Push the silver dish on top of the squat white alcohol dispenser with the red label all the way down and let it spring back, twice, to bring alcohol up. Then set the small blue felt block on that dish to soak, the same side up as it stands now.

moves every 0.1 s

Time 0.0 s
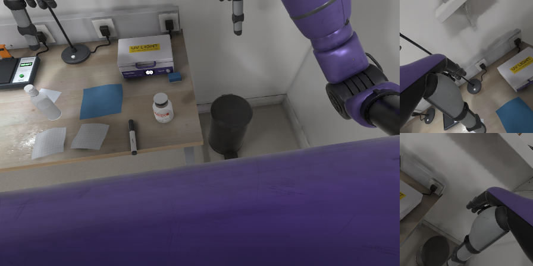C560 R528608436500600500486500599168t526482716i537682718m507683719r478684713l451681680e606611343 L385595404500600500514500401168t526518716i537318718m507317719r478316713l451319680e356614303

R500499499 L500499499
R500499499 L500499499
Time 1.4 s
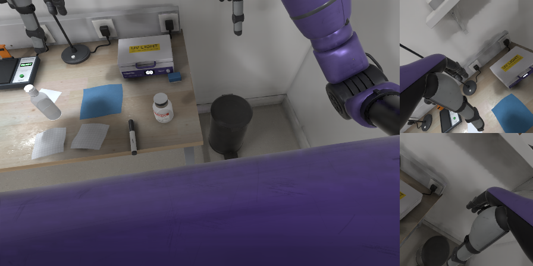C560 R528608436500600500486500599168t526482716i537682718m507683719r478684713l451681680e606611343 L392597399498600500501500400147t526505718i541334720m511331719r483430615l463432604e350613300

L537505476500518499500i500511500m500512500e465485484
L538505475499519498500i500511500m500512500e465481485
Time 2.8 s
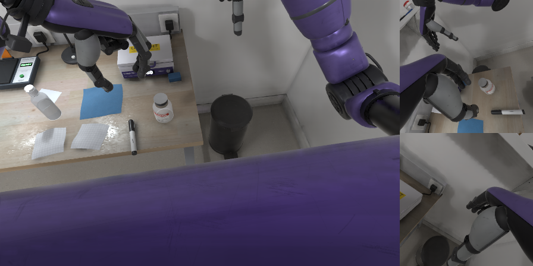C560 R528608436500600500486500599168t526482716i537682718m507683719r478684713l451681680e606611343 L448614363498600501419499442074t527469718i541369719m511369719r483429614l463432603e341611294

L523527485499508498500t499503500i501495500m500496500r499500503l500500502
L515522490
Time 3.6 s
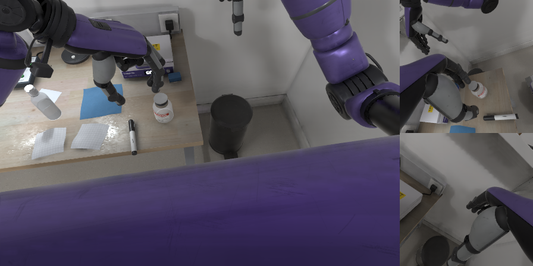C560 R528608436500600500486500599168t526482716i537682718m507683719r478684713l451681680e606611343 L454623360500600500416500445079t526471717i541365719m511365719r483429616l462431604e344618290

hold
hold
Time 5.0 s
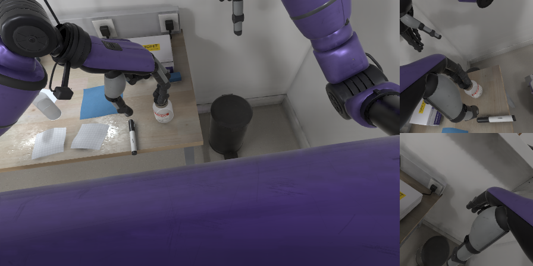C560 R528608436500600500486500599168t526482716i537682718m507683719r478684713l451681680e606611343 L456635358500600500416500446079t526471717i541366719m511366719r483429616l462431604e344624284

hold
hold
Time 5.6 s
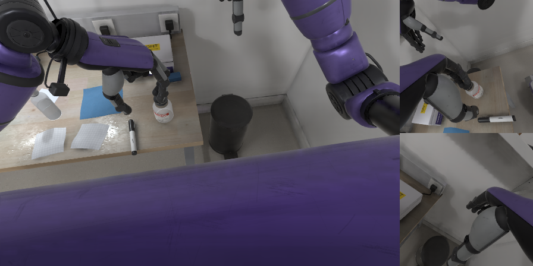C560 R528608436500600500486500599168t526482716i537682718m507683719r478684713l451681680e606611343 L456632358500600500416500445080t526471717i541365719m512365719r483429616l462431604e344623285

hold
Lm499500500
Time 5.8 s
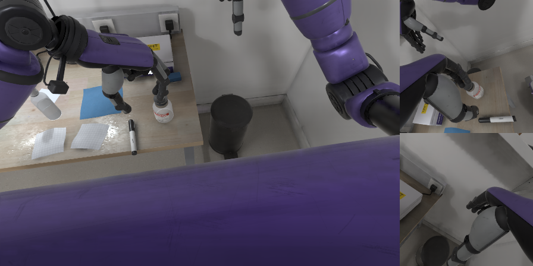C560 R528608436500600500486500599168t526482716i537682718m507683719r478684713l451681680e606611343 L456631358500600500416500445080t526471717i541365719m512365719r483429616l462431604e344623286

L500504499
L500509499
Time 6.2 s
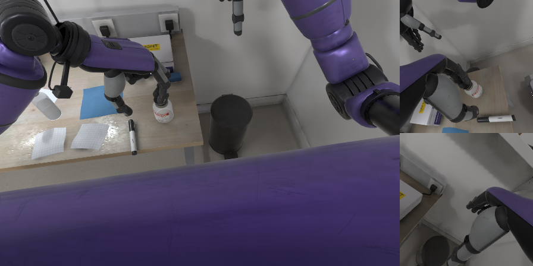C560 R528608436500600500486500599168t526482716i537682718m507683719r478684713l451681680e606611343 L456635358500600500416500446080t526471717i541365719m511365719r483429616l462431604e344624285

L500507499
hold
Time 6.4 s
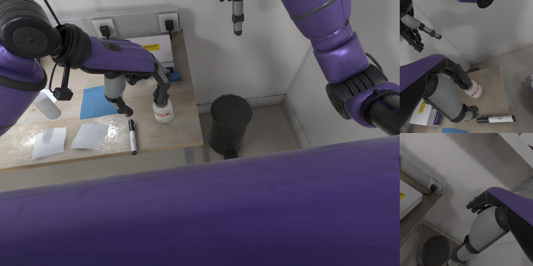C560 R528608436500600500486500599168t526482716i537682718m507683719r478684713l451681680e606611343 L456635358501600500416501446079t526471717i541366719m511366719r483429616l462431604e344625284

hold
L500496499m501499501
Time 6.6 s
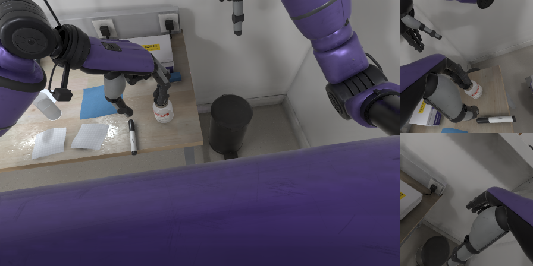C560 R528608436500600500486500599168t526482716i537682718m507683719r478684713l451681680e606611343 L456635358501600501416501446079t526471717i541366719m511366719r483429616l462431604e344625283

L500486499t500496501i500503501m501503501
L502472503501501501500t500495500i500504500m500504500
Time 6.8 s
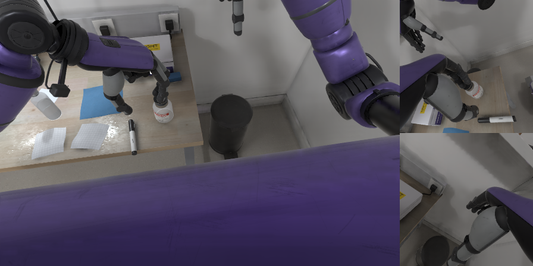C560 R528608436500600500486500599168t526482716i537682718m507683719r478684713l451681680e606611343 L456632358501600500416501446075t526469718i541368720m512367720r483429616l462431604e344624285

L504463508502503501500t500499500i500501500m500501500
L508463519504505502500t501492499i500504499m500504499r500500498l501500498
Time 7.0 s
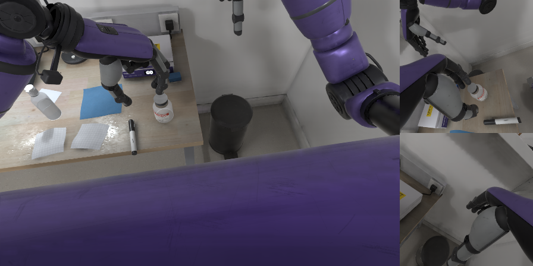C560 R528608436500600500486500599168t526482716i537682718m507683719r478684713l451681680e606611343 L457623361500600503415502448073t526468718i541369719m511369719r483430616l462431604e345620290

L512470530505506502500t500498500i500502500m500502500r500501500l501500500
L515474535505507502500t501493499i500504500m500504499r500500498l501500499
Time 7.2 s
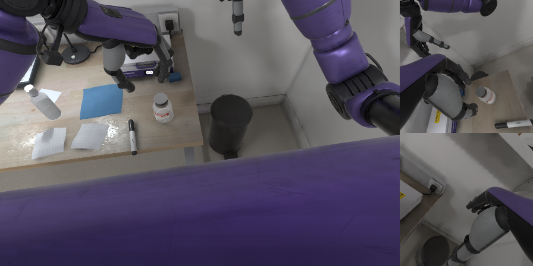C560 R528608436500600500486500599168t526482716i537682718m507683719r478684713l451681680e606611343 L460618369498600506412502453067t527464717i541371719m511371719r483430615l463431604e349615297

L515475537506507501500t500502500i500499500m500499500r500500501l500500501e523484530
L515474537508506501500i500499500m500499500
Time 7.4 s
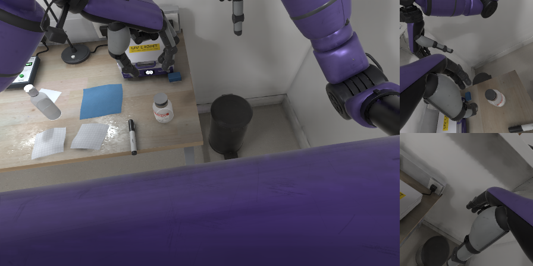C560 R528608436500600500486500599168t526482716i537682718m507683719r478684713l451681680e606611343 L463612378497599510409501458066t527463717i541371719m511371719r483430615l462431604e354610304

L514475537509506501500
L514477537509506501500
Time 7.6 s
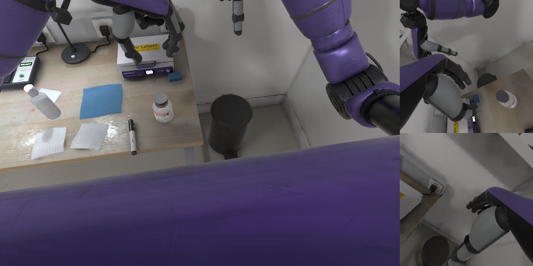C560 R528608436500600500486500599168t526482716i537682718m507683719r478684713l451681680e606611343 L467607386496599515407502463068t527465717i541371719m511371719r483430615l462431604e358605310

L515481537509506501500l501500500
L515488536509505501500
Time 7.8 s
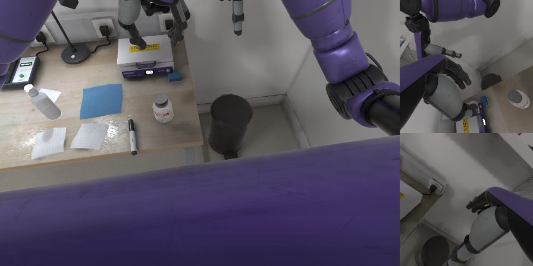C560 R528608436500600500486500599168t526482716i537682718m507683719r478684713l451681680e606611343 L470603395495598519405501468068t526465717i541371719m511371719r483430616l463431604e362600315

L514496535508505501500
L513504532508505501500
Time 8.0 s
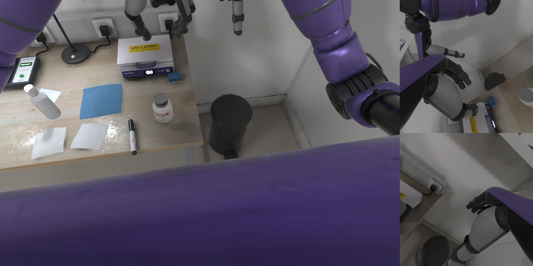C560 R528608436500600500486500599168t526482716i537682718m507683719r478684713l451681680e606611343 L473603403494597523404501472069t526465717i541371719m511371719r483430616l463431604e366596319

L511510528507505502500
L508513519506503501500
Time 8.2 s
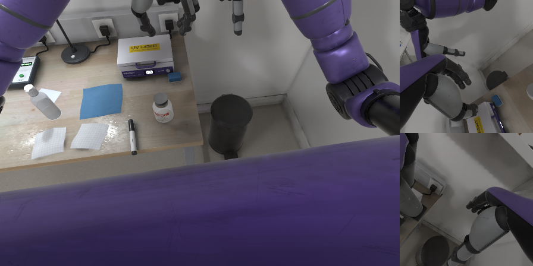C560 R528608436500600500486500599168t526482716i537682718m507683719r478684713l451681680e606611343 L475605409492596526403499476069t526465717i541371719m511371719r483430616l463431604e370595321

L504512511
L502507504
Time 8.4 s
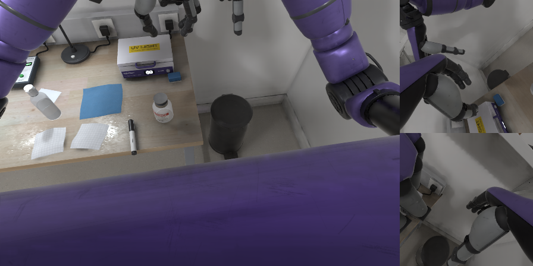C560 R528608436500600500486500599168t526482716i537682718m507683719r478684713l451681680e606611343 L476608411492596528403499476069t526465717i541371719m511371719r483430616l463431604e371595321

hold
hold
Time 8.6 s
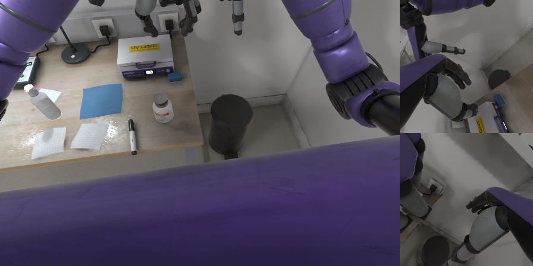C560 R528608436500600500486500599168t526482716i537682718m507683719r478684713l451681680e605611343 L476608411493596529403500476069t526465717i541371719m511371719r483430616l463431604e370596321

L500500498
hold
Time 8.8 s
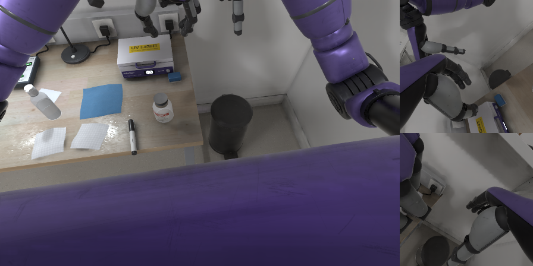C560 R528608436500600500486500599168t526482716i537682718m507683719r478684713l451681680e606611343 L476608411493595529403501476069t526465717i541371719m511371719r483430616l463431604e370597320

hold
L501509498500499501500t500499500
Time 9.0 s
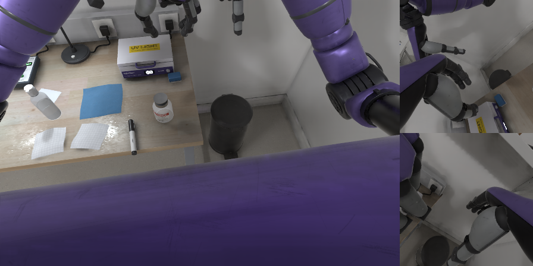C560 R528608436500600500486500599168t526482716i537682718m507683719r478684713l451681680e606611343 L476609411493595529403501476069t526465717i541371719m511371719r483430616l463431604e370597320

L502521498499498503500t500495500i500502500m500502500r500500498l500500498
L504533498497497504500t500499500i500501500m499500500r500499500l501500500
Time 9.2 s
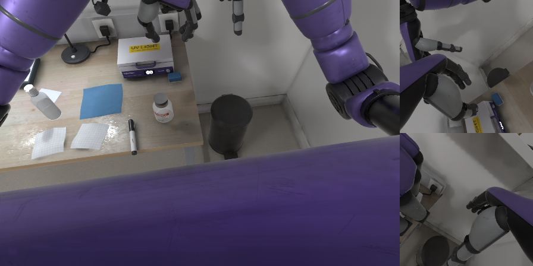C560 R528608436500600500486500599168t526482716i537682718m507683719r478684713l451681680e606611343 L476615411490596528404498474065t527463717i541372719m511372719r483430615l463431603e371599320

L506540497497497505500t500496500i500502500m500502500r500500498l501500499
L505544497497497505500t499500500i500500501m500500501r500500501l500500501
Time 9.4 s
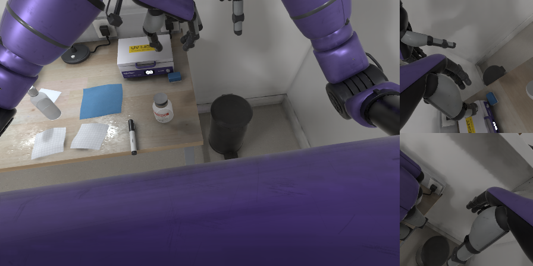C560 R528608436500600500486500599168t526482716i537682718m507683719r478684713l451681680e606611343 L477624410486596524404493471063t527462717i541372719m511372719r483430614l463431603e372601319

L502544498497497504500t500496500i500502500m500502500r500500498l500500499
L499543500498498503500t500502500i500501500m500501500r500500501l500500501
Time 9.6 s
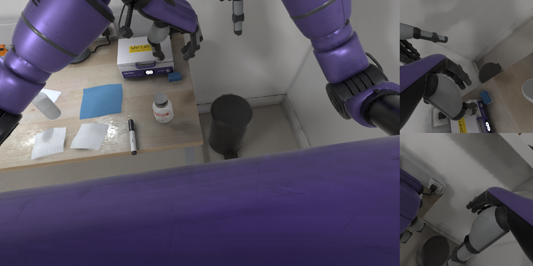C560 R528608436500600500486500599168t526482716i537682718m507683719r478684713l451681680e606611343 L477634410482596521405489469061t526460717i541373720m511373719r483430614l462431603e374604318

L497545500t500502500
L497542500
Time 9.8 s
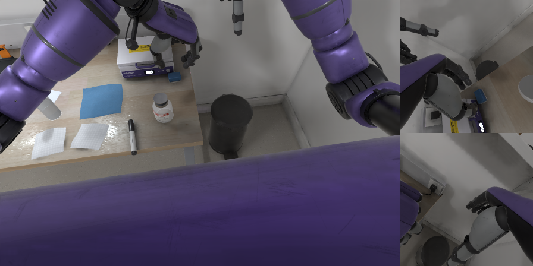C560 R528608436500600500486500599168t526482716i537682718m507683719r478684713l451681680e605611343 L477644411481596520406488469063t526463717i541373719m511373719r483430615l462431604e374607316

L498538499t500497500i500504500m500504500
L498528499501500500500t500489500i500512500m500512500
